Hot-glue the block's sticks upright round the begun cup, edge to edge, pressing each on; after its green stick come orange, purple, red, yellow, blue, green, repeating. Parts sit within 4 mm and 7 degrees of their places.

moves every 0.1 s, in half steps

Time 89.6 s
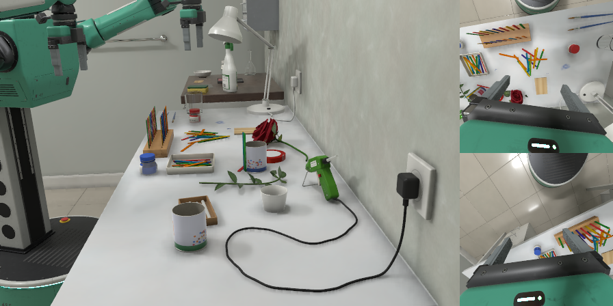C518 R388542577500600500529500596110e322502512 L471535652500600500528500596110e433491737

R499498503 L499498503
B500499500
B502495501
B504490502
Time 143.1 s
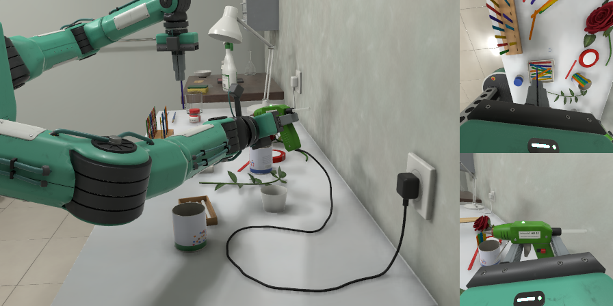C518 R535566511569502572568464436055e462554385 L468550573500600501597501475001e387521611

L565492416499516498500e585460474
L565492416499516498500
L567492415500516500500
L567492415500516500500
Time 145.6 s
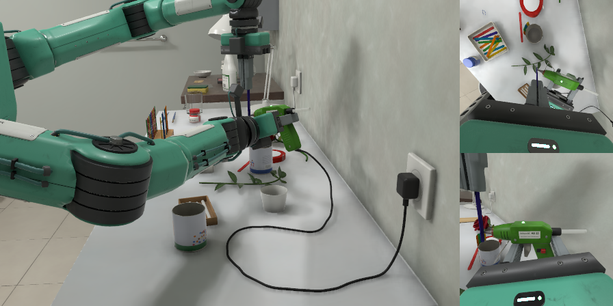C518 R535566510569502572568464436055e462554385 L512550521500600500583500444001e439506579

hold
R497496499500500500491
hold
hold
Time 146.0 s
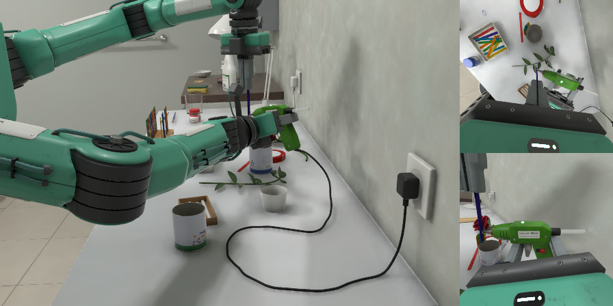C518 R535566511569503572568464436053e462553385 L512550521500600500583500444001e439506579

hold
R496498498500500500503 L498500497
L498508497
L499518498
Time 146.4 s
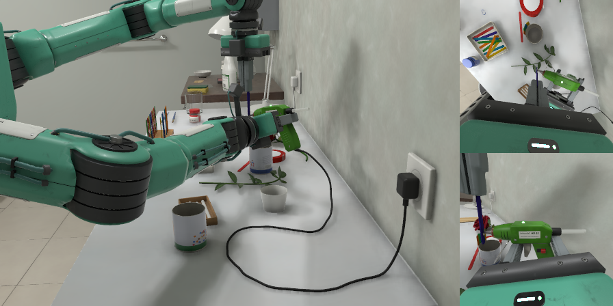C518 R535566511569503572568464436056e462553385 L512552521500600500583500444001e439506579

R499496498 L499524498
L499528498
L496524498
L496518498
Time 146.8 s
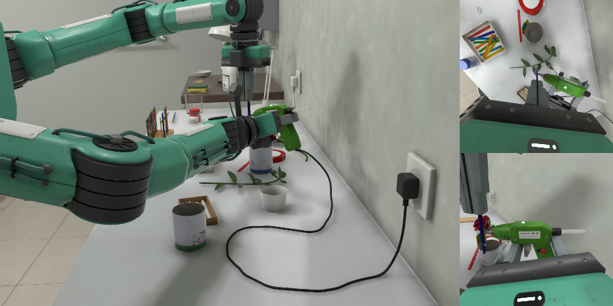C518 R535566511569503572568464436056e462553385 L512557521500600500583500444001e439509579

L496508498
L499502498
L499498498
R498498497502500499490
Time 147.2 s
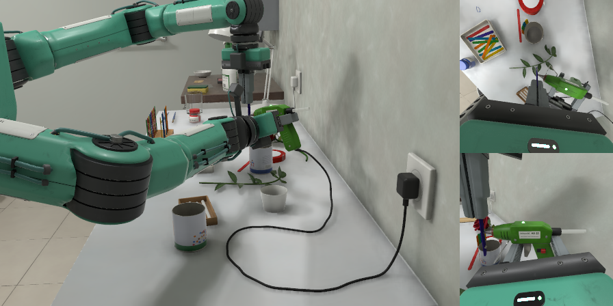C518 R535566511569503572568464436055e462553385 L512559521500600500583500444001e439510580

hold
R497496499
hold
R497496499500500500503
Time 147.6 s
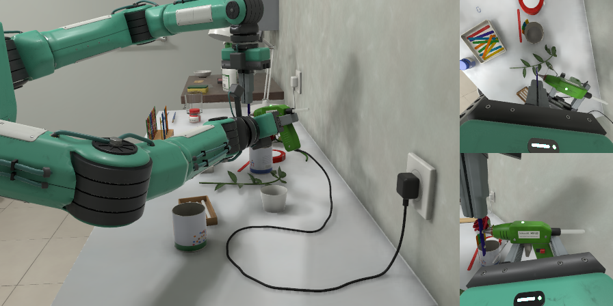C518 R535566510569502572568464436055e461554385 L512558521500600500583500444001e439510580

L498502497
L496506500
L485506513500498500500e488500511
L475502533500494500500
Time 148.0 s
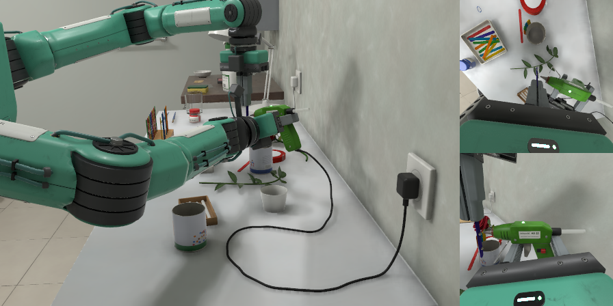C518 R535566510569502572568464436056e462554385 L510560524500600500583500445001e438510581

L475496565500486500500
L482498589500478500500
L488518592500470500500e461514536
L491542581500466500500e467520531
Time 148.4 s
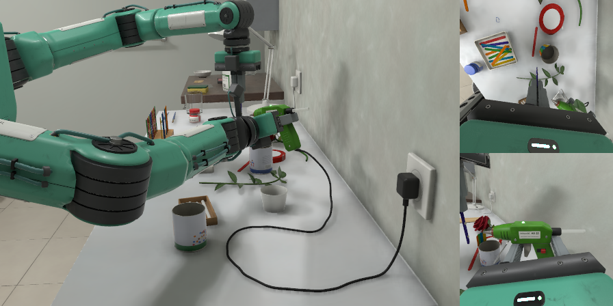C518 R535566511569502572568464436056e462554385 L507563542500600500592500461001e428512590

L495568547501470502500e486526515
L499586514501474502500e502532503
R498496497 L508584498500484500500e515530494
L513564495500492500500
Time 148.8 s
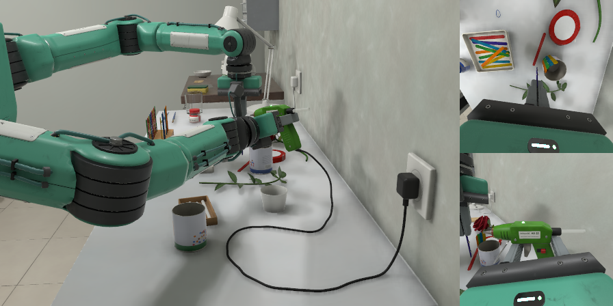C518 R535566510570502572568464436056e462554385 L508581546499600499597501476001e427518592

L514546496
L511532496
L505514497
hold
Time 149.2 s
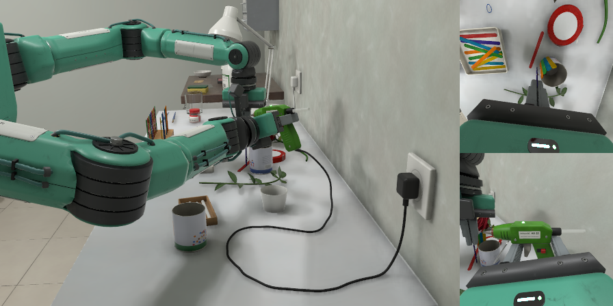C518 R535566511569502572568464436056e462554385 L511587546499600500597501477001e429521590

L499496498
hold
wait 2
L502496499501516497500
L504496500501530497500
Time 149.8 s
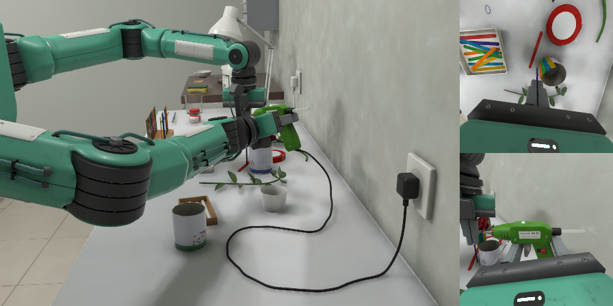C518 R535566511569502572568464436056e462554385 L511587546499600500597501476001e429521590

L504500500500524500500
L503502498500512500500
L502504499502508499500
L499504503502510499500
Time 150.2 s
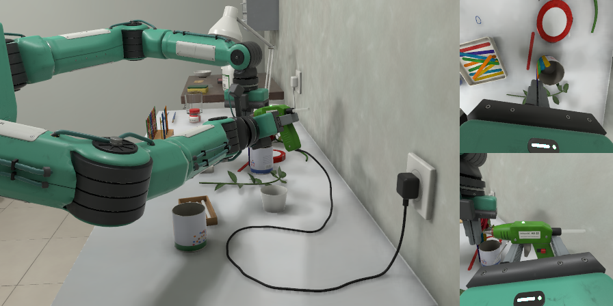C518 R535566510569502572568464436056e462554385 L512587546500600500592500460001e430522590

L498506504500508500500
L499506503
L500506500500496500500
L500506500500488500500
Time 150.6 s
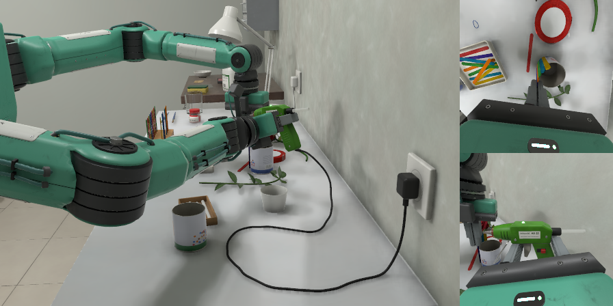C518 R535566511569502572568464436056e462554385 L513589547500600500591500458001e430523590

L502504499500484500500
L502504499500482500500e508496493
L501502497500482500500
L499500498502484499500
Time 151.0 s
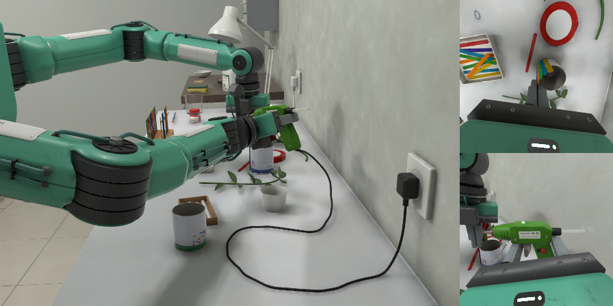C518 R535566510569502572568464436056e462554385 L513591547500600500596500470001e431522589

hold
L500498500500498500529
hold
hold
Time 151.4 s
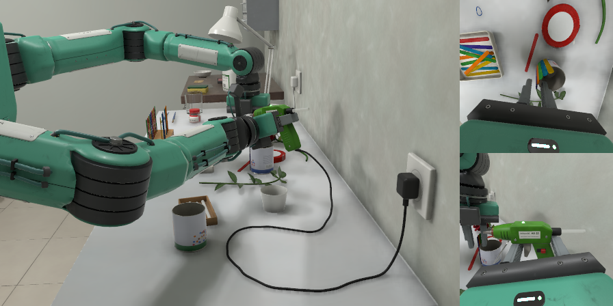C518 R535566511569502572568464436056e462554385 L514591547500600500597500474030e431522589

L496496498
L496498498
L500504504500498500500
L504514507500494500500
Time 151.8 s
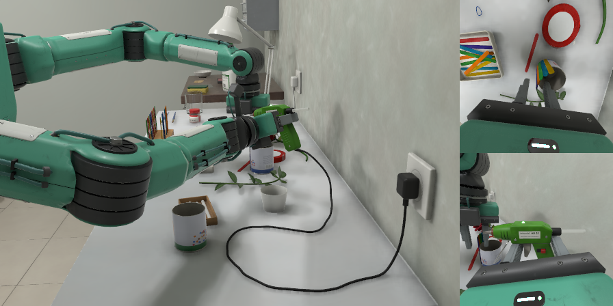C518 R535566511569502572568464436056e462554385 L513591547500600500597500474030e431523589

L503530505
L502544503
L499538503
L497524499
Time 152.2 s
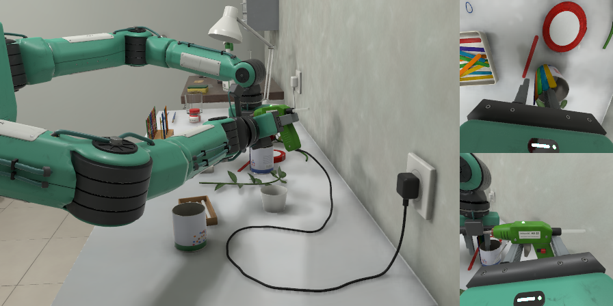C518 R535566511569502572568464436056e462554385 L515600549499600500597500477030e432526589

L498510497501500497500
hold
L497496499
hold
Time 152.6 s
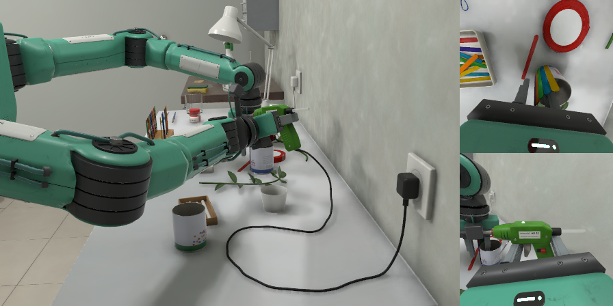C518 R535566510569502572568464436056e462554385 L514601549501600500597499477030e432527589

L497496499500500500477
hold
L499498498
L499498498
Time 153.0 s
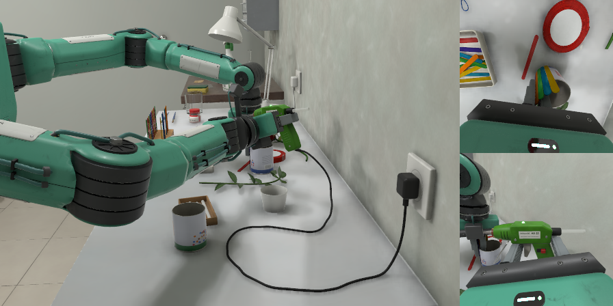C518 R535566510569502572568464436056e462554385 L514601549500600500597500477006e432527589

L497498499500504500500
L498498501500510500500
L498498504500514500500
L498498504500516500500
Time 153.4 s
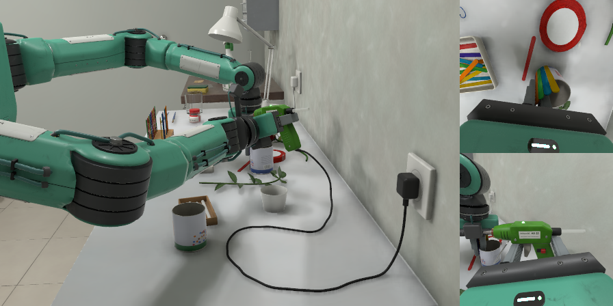C518 R535566510569502572568464436056e462554385 L514601549500600500595500469006e432527589

L498498504502516499500
L498498504502516499500
L498498501500514500500
L497498499
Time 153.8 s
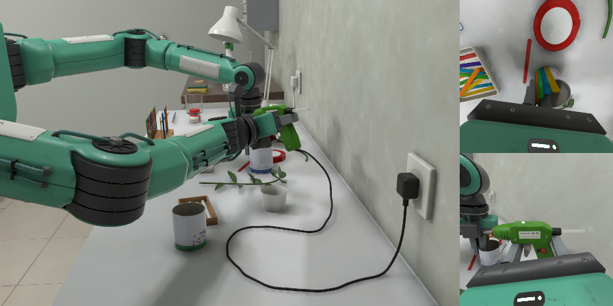C518 R535566511569502572568464436056e462554385 L515601550500600500591500459006e431527589

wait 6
L497500499
hold
hold
L497500499500500500514
hold
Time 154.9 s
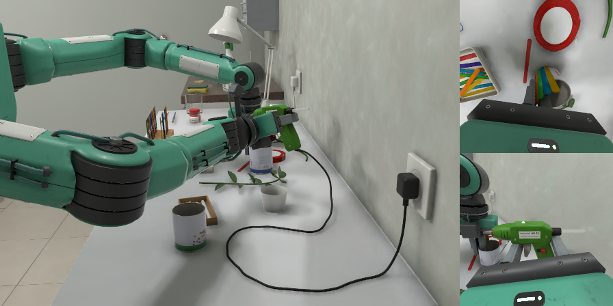C518 R535566510569502572568464436056e462554385 L514601550501600500591499459015e431527590

hold
hold
L498488497e506488494
L498476497e504484495
